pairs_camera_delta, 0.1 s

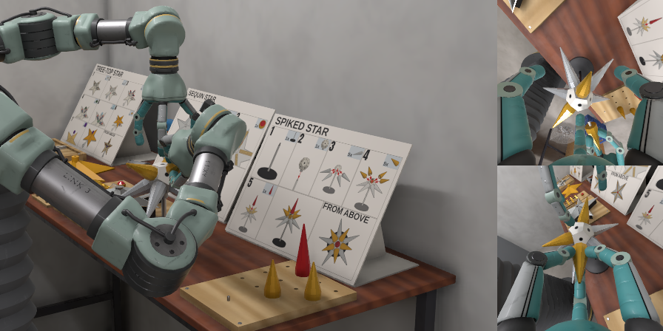R -138 0 1547, -37 23 90, 67 74 9, 18, tips 0 -17 146, 15 8 146, -15 9 146. L -175 -48 1683, -1 97 24, 86 -12 49, 115, tips 0 65 147, 57 -33 147, -56 -32 147. Base. Camera 595, 0 -97 -25

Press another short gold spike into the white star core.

R: position x=-4 y=+3 z=+12 rotation rx=+0.1 ry=+0.1 rz=-0.1 grip=-1 thumb thumb_x=+0 thumb_y=+27 thumb_z=-17 index index_x=-32 index_y=-19 index_z=-26 middle middle_x=+33 middle_y=-21 middle_z=-28 | L: position x=-1 y=+17 z=+11 rotation rx=+0.2 ry=+0.1 rz=+0.1 grip=-1 thumb thumb_x=+0 thumb_y=+0 thumb_z=+1 index index_x=-2 index_y=+1 index_z=+0 middle middle_x=+0 middle_y=+0 middle_z=+0 | base forward=+0 left=+0 turn_left=+0.0
